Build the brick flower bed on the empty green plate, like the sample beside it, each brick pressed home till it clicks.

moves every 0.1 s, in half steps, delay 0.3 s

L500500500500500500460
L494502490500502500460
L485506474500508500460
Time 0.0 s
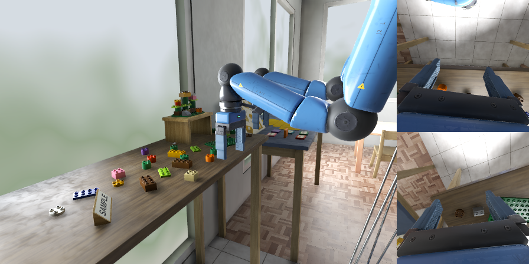C512 R570559529500600500436500423094e630515478 L522559428500600500436500423094e580526379

L476508452500514500500
L466510434500518500470
L460512424500520500500
L458512416500522500500
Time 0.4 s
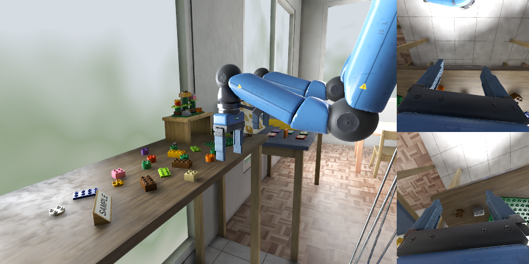C512 R570559529500600500436500423094e630515478 L520560424500600500433500426073e580526378

L456516417498522501500
L457524419498522501500
L459526422498522501500
L461528430499520503500
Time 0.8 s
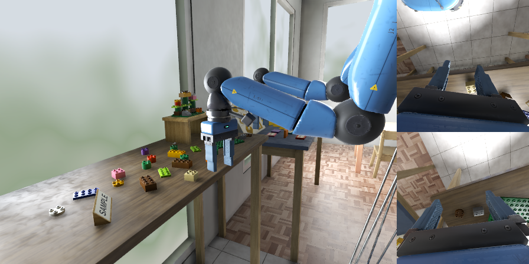C512 R570559529500600500436500423094e630515478 L511563406500600501422501438052e580526373

L469524444500516500500
L480516461500510500500
L487510477499506503500
L495504491498502501500
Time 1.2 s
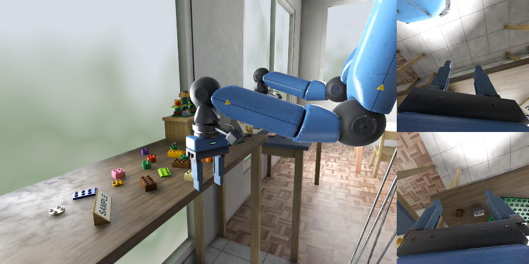C512 R570559529500600500436500423094e630515478 L502569390500600500413500451050e578526370

hold
L501498502
hold
hold
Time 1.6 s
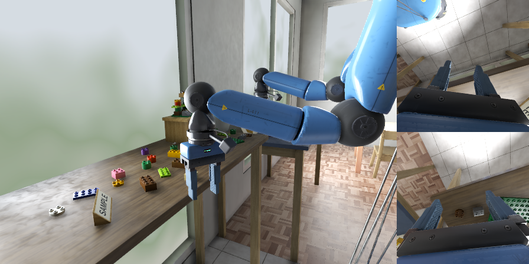C512 R570559529500600500436500423094e630515478 L499571385500600500411500454050e576526369

R500496500 L502498499
R500486500e500488500 L502488499e502488499
R502472499e500472500 L500472500e500472500
R502462499e502462499 L500462500e500460500
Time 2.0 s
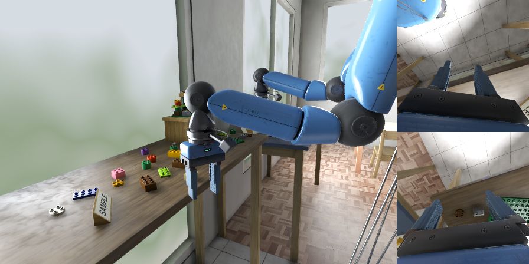C512 R570559529500600500436500423094e630515478 L499571386500600500411500454050e576526369

R502464499e500462500 L502462499e500462500
R500474500e500472500 L502474499e500472500
L500490500
hold
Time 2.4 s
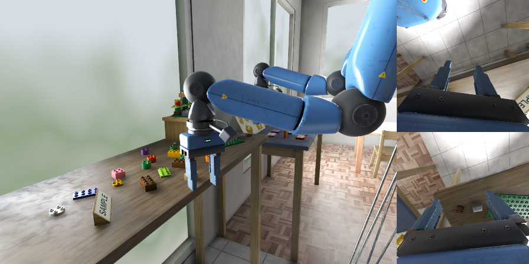C512 R570552529500600500436500423094e630510478 L499564386500600500411500454050e576521369

hold
hold
hold
hold
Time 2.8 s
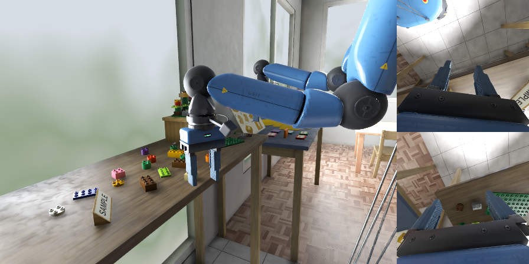C512 R570550529500600500436500423094e630507478 L500562386500600500411500454050e577517369

B504501500
B509502500
B514503500
B519503500
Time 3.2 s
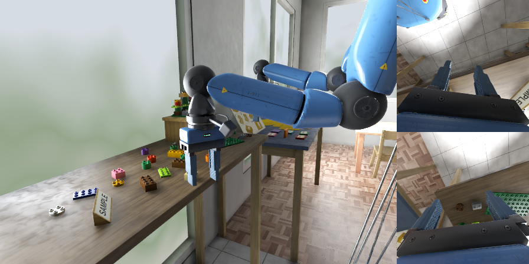C512 R570550529500600500436500423094e630507478 L500562386500600500411500454050e577517369

B524504500
B528505501
B530506501
B531507500
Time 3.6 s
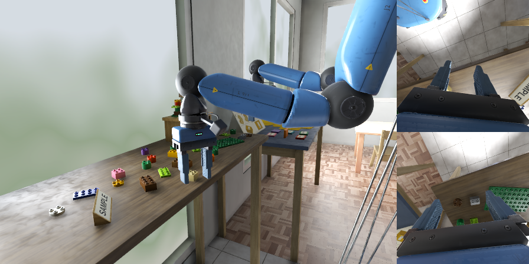C512 R564550532500600500436500423094e625507481 L494562389500600500411500454050e572517372

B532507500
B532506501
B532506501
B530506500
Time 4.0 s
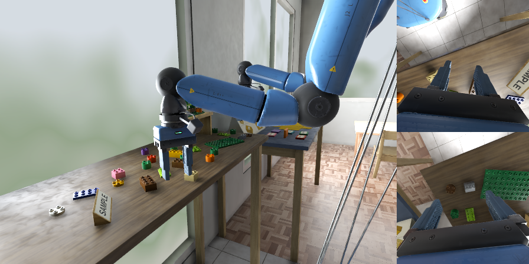C512 R551550539500600500436500423094e613507487 L481562396500600500411500454050e560517378

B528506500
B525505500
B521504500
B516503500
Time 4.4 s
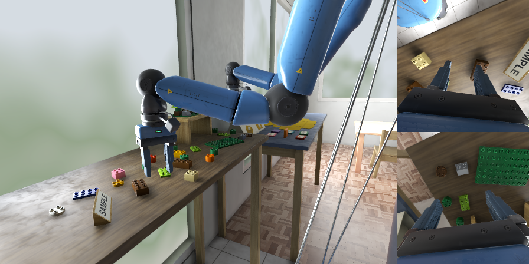C512 R539551546501600500436500423094e600507494 L468562402500600500411500454050e547517385

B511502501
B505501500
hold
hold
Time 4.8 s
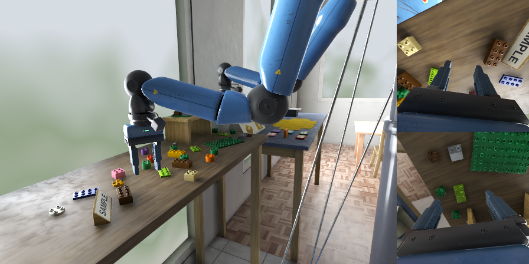C512 R530551550501600500436500423094e591507499 L460562406500600500411500454050e538517390

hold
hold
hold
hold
